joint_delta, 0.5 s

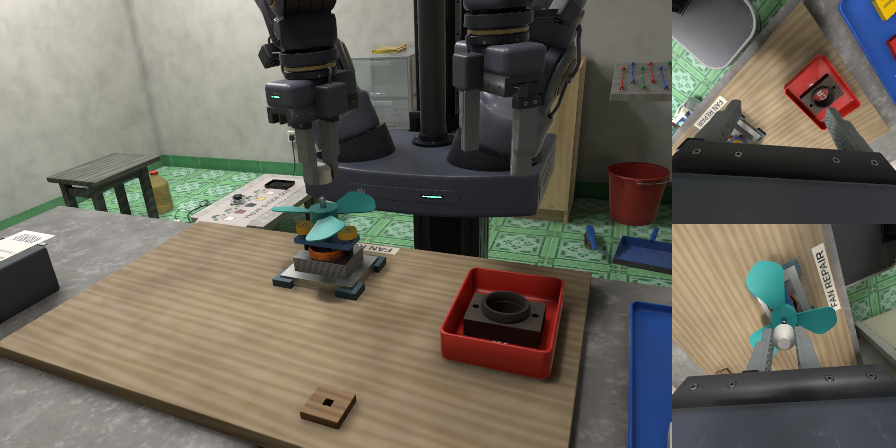R joints -21 40 15 87 -29 68 -22, 460 2 172, 0 0 -100, -94 34 0, 24. L joints -9 16 -1 103 -21 65 -31, 426 214 199, 0 -1 -100, 74 67 0, 100. Torso joints 541. Base. Camera 1042 335 386, -80 -44 -40, -44 89 -9

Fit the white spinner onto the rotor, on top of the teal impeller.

R507515492522490463506489 B500500500
